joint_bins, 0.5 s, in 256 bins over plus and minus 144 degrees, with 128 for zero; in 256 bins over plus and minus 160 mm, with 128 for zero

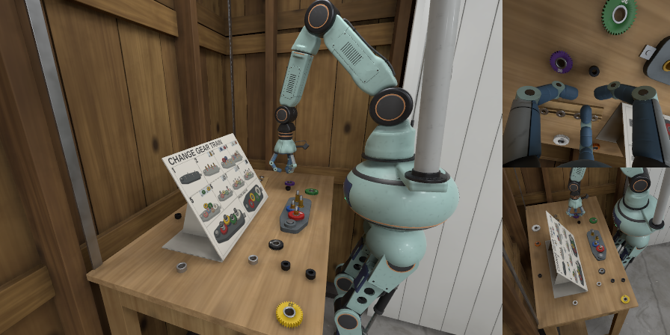R joints 14 30 130 3 16 -96, 356 -89 81, 0 0 -100, 19 98 0, 27, tips 0 -22 132, 19 10 132, -19 11 133. Torso joints 318. Base. Camera 154 897 404, 33 -90 -29, -94 -34 -2

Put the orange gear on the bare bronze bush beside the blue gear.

124 134 112 126 137 115 76 128 125 128 131 130 128 125 130 128 128 128 128 128
